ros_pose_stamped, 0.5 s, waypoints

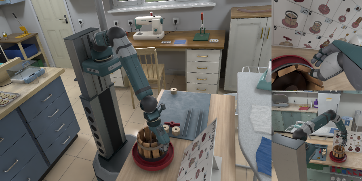R 629 -258 930, -28 10 -95, 88 -38 -30, 16, tips 15 31 124, 24 61 125, 6 62 125. Base. Camera 1039 -834 1699, -57 63 -53, 79 59 -14
pose: {position: {x: 0.6286, y: -0.2578, z: 0.9300}, orientation: {x: -0.825, y: -0.544, z: 0.091, w: 0.123}}
gripper: {position: 0.0157}
thumb: {thumb_x: 0.0149, thumb_y: 0.0306, thumb_z: 0.1242}
index: {index_x: 0.0242, index_y: 0.0610, index_z: 0.1253}
middle: {middle_x: 0.0065, middle_y: 0.0618, middle_z: 0.1249}
base: {forward: 0.0000, left: 0.0000, turn_left: 0.000}

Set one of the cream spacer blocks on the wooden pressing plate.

pose: {position: {x: 0.6326, y: -0.2594, z: 0.9652}, orientation: {x: -0.825, y: -0.544, z: 0.090, w: 0.124}}
gripper: {position: 0.0147}
thumb: {thumb_x: 0.0148, thumb_y: 0.0311, thumb_z: 0.1242}
index: {index_x: 0.0241, index_y: 0.0609, index_z: 0.1253}
middle: {middle_x: 0.0065, middle_y: 0.0619, middle_z: 0.1249}
base: {forward: 0.0000, left: 0.0000, turn_left: 0.001}
